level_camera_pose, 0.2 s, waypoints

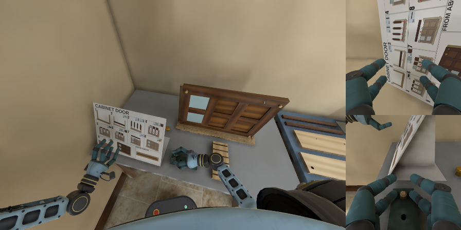R 10 647 233, -91 34 23, 24 0 97, 23, tips 19 -20 131, 19 20 131, -19 20 131, -19 -20 131. L -300 527 240, 23 0 97, 0 100 0, 66, tips 18 41 131, 19 -41 131, -19 -41 131, -19 41 131. Base. Camera 1463, 0 77 64, 100 0 0
R502662308409534523524500597023t500500500i500500500m500500500r500500500 L425632310523500597500600500066t500500500i500500500m500500500r500500500 B500500500

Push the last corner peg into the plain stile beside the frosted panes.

R502662308409534523524500597024 Lm500499500
